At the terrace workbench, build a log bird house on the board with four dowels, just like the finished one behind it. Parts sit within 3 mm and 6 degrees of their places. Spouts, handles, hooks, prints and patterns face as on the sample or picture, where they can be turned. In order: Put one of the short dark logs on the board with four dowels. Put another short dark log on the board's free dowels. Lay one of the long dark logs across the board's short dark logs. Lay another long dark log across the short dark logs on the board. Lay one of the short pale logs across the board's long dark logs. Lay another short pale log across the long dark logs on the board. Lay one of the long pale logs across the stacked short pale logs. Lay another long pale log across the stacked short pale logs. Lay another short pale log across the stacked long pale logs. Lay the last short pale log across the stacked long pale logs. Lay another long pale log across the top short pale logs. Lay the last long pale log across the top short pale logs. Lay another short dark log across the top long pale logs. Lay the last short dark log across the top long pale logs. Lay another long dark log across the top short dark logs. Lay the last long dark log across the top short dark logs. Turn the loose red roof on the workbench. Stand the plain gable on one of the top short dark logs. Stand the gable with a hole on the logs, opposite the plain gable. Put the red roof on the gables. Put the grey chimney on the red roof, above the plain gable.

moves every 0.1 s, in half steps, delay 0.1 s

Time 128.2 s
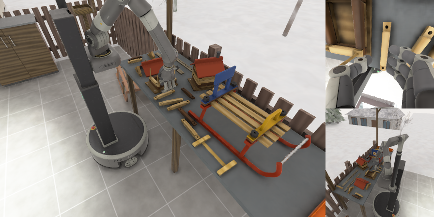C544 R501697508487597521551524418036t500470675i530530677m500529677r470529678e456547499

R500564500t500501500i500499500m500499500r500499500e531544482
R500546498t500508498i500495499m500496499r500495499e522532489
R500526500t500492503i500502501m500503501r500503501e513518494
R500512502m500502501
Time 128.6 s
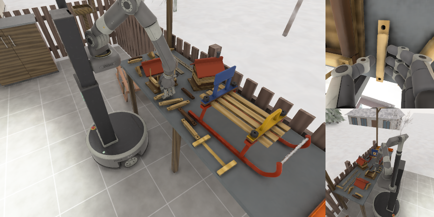C544 R501711508487597521551525418026t500477674i530526677m500525677r470525677e463557495

Ri500502501r500503501
hold
hold
Rt500508500i500493500m500493500r500492500
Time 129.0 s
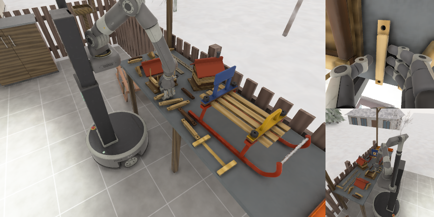C544 R501712508487597521551524418033t500471676i530527678m500527678r470527678e464558495

Rt500502499i500499500m500499500r500499500
Rt500511497i500495499m500495499r500495499
Rt500505500i500496500m500496500r500495500
Rt500503501r500496500
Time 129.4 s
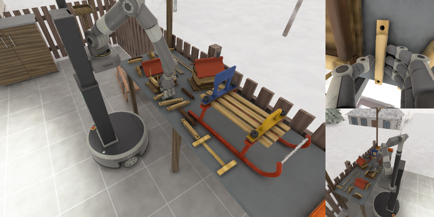C544 R501712508487597521551524418024t500477675i530524678m500523677r470523678e464558495

Rt500501500i500499500m500499500r500499500
Rt500512495i500495498m500495498r500495498
Rt500523490i500490496m500490496r500490496
Rt500525488i500488495m500488495r500488495
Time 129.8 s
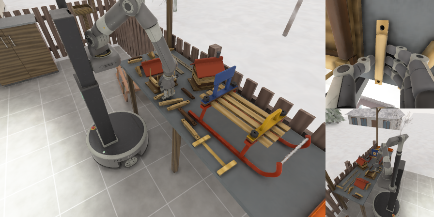C544 R501712508487597521551524418021t500478675i530522678m500522678r470522678e464558495

Ri500486495m500486495r500486495
Rt500522490i500485495m500485495r500485495
Rt500521491
hold
R498496500
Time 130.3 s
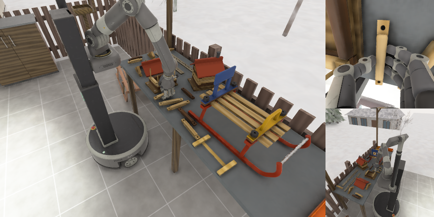C544 R501712508487597521551524418018t500481673i530522678m500522678r470522678e464558495

R498486500
R500468500
R500448500
R500428500
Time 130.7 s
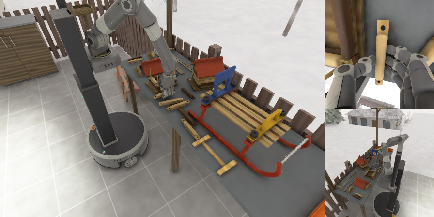C544 R501709508487597521551524418018t500481674i530522678m500522678r470522678e462555496

R500412500
R499404506
R497402518
R493410533498500502500
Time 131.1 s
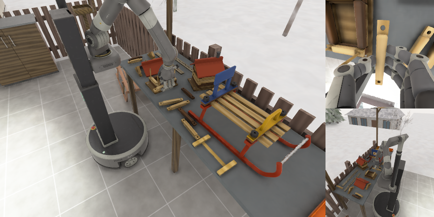C544 R501690508488597520551524417018t500481674i530522678m500522678r470522678e452543501

R489418553e447452543
R484436570498500500500
R482460586498500498500
R480480596496500499500
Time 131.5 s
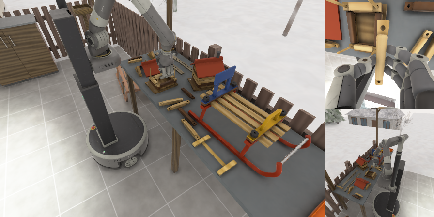C544 R499673519488598519551522417018t500481674i530522678m500522678r470522678e440532511

R480492598496500499500
R480496596498500498500
R479498594498500498500
R480500586496500499500
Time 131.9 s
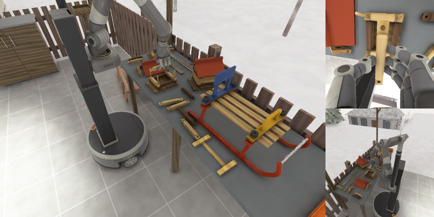C544 R494670540490598516551519416018t500481674i530522678m500522678r470522678e436528521

R486502573
R489502553500502498500
R494500531500502498500
R496500516
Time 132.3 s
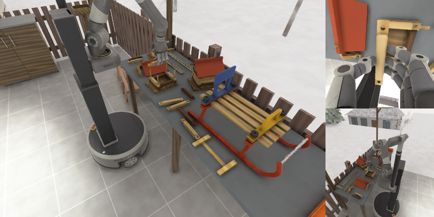C544 R491670556491599513551516416018t500481674i530522678m500522678r470522678e435527528

R499500506
hold
hold
hold
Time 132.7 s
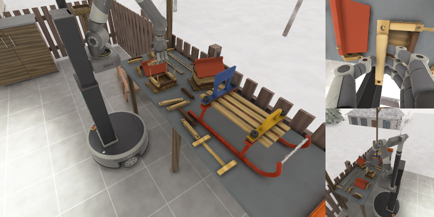C544 R490670559491599513551516415018t500481674i530522678m500522678r470522678e435527529

R500508500498500500500
R500518502e515506496
R502532502498498498500e525512495
R502540498496498497500e530514500
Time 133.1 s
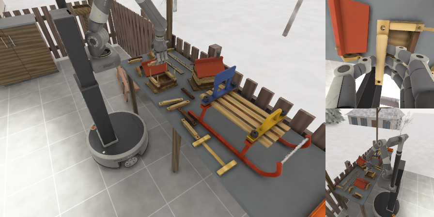C544 R490672559491599513551515415018t500481674i530522678m500522678r470522678e437528529

R500540500t500520492r500484494
R498542500
R498554500
R500566500
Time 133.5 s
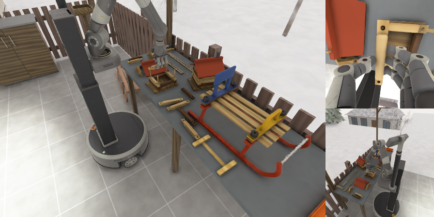C544 R490681559492599511552514416018t500480674i530522678m500522678r470521678e444532529

R500568502
R497560504
R498540502
R500524502
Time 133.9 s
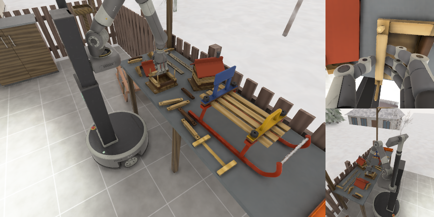C544 R490696559492599511552514416018t500480674i530522678m500522678r470521678e455539530

R500510502
hold
hold
Rt500511497i500492498m500493498r500492498
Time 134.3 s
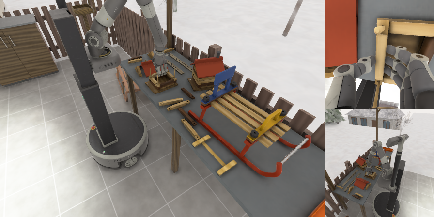C544 R490698559493599511552513415018t500480674i530522678m500521678r470521678e457541531

Rt500501500i500499500m500499500r500499500
Rt500499500i500501500m500501500r500502500
Rt500498500i500503500m500503500r500503500
Rt500497500i500503500m500503500r500503500
hold
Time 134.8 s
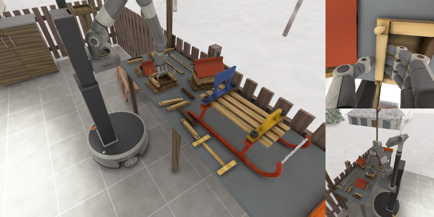C544 R490699559492599511552513415023t500478675i530524678m500524678r470524678e458541531

hold
hold
Rt500498500m500501500r500501500
Rt500497501i500501500
Rt500497501r500501500
Rt500497501r500501500
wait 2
R500490500t500494500i500505500m500505500r500505500
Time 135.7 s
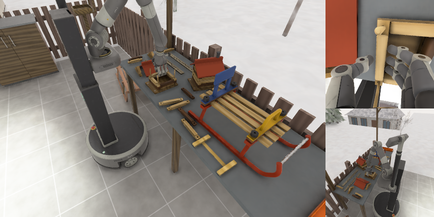C544 R490699559492599511552513416031t500472676i530526678m500526678r470526678e458541531

R500478498
R501458494m500505500
R502440488500502500500
R506428471498504500500
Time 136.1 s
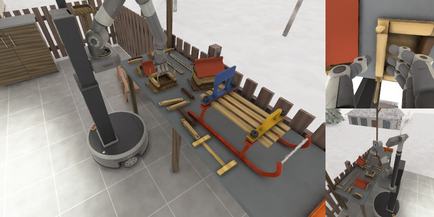C544 R490694558492599511552513415040t500467676i530531678m500531678r470531678e454538530

R511424451498506500500
R515428435498508500500
R517438424496508497500e449474475
R520458414496510497500e465486473
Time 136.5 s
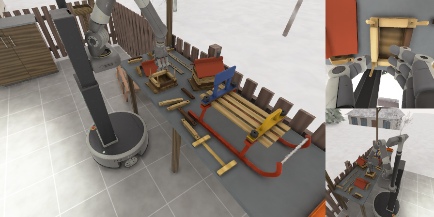C544 R493678549494599510548512413042t500467676i530531678m500532678r470531678e440529527

R521478406496510499500
R522494402494512499500
R524500400494512499500
R522508402494510499500
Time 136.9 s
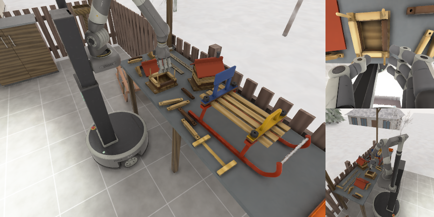C544 R497671528497600507541508409042t500467676i530531678m500532678r470531678e435528521

R522516404494510497500
R521532408494512497500
R520548414494510497500
R519556420494508497500e542536457
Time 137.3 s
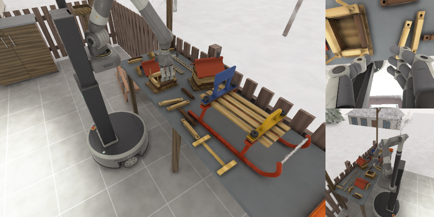C544 R502675507498600504533505406042t500467676i530531678m500532678r470531678e440531514

R516556428494508497500
R513548439496508497500
R513536453496506497500
R508524469496504499500
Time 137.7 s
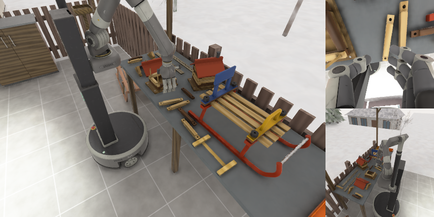C544 R506687491499600502527502404042t500467676i530531678m500532678r470531678e449539505

R504514482
R501506492
hold
hold
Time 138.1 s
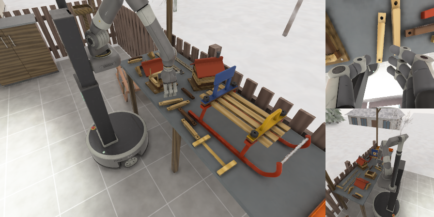C544 R507691486499600500526500403042t500467676i530531678m500532678r470531678e452542503

hold
R500512500t500504500i500496500m500496500r500496500
R500526500t500506498i500497499m500497499r500496499
R502548502t500503500i500497500m500497500r500497500
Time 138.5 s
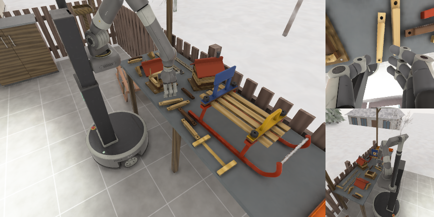C544 R507692486499600500526500403041t500467676i530531678m500531678r470531678e452542503

R502564502500500498500t500507498i500496499m500496499r500496499
R500570500t500514496i500492498m500492498r500492498
R498564500t500502500i500499500m500499500r500499500
R498546500t500495502i500502501r500502501
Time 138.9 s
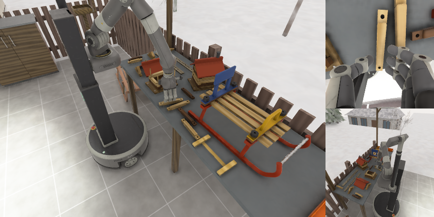C544 R507705486500600500526500403028t500475674i530525677m500526677r470525677e459550501

R500528500t500492503
R500512500m500502501
hold
Rr500501500
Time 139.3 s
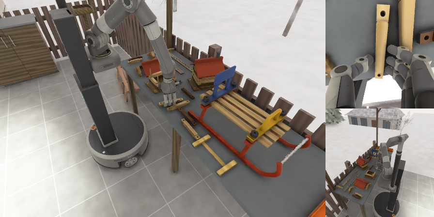C544 R507712486500600500526500403032t500471676i530527678m500527678r470527678e463555499

Ri500501500
Rt500504500i500497500m500496500r500496500
Rt500507500i500494500m500493500r500493500
Rt500507498i500497499m500497499r500496499
Rt500516494i500492497m500492497r500492497
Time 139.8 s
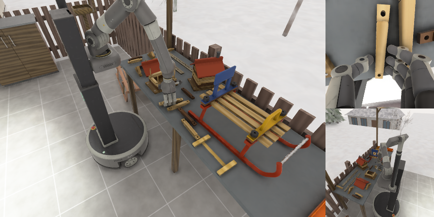C544 R507712486500600500526500403028t500473676i530525678m500525678r470524678e463555500

Rt500525490i500487496m500487496r500487496
Rt500524489i500486496m500486496r500486496
Rt500522490
Rr500486495
